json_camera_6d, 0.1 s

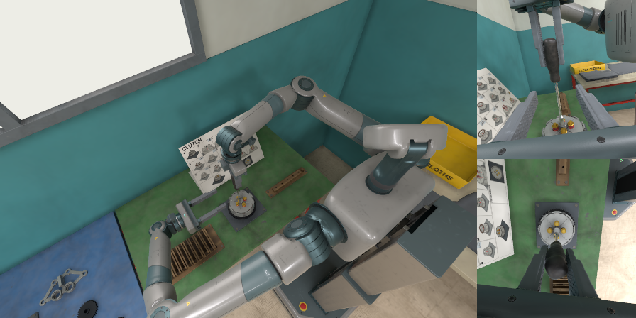R -9 93 914, 7 60 80, 45 69 -56, 33. L -83 168 928, 84 -45 30, 54 65 -54, 70. Base. Camera 1065, -8 -60 -80
{"right": {"position": [-0.009, 0.093, 0.914], "rotation": [0.890, -0.398, 0.221, 0.450, 0.692, -0.564], "gripper": 0.033}, "left": {"position": [-0.083, 0.168, 0.928], "rotation": [-0.046, -0.614, -0.788, 0.537, 0.650, -0.538], "gripper": 0.070}, "base": [0.000, 0.000, 0.000]}

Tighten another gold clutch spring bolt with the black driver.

{"right": {"position": [-0.003, 0.089, 0.916], "rotation": [0.487, -0.717, 0.499, 0.871, 0.349, -0.347], "gripper": 0.000}, "left": {"position": [-0.083, 0.168, 0.928], "rotation": [-0.046, -0.613, -0.788, 0.537, 0.651, -0.538], "gripper": 0.070}, "base": [0.000, 0.000, 0.000]}
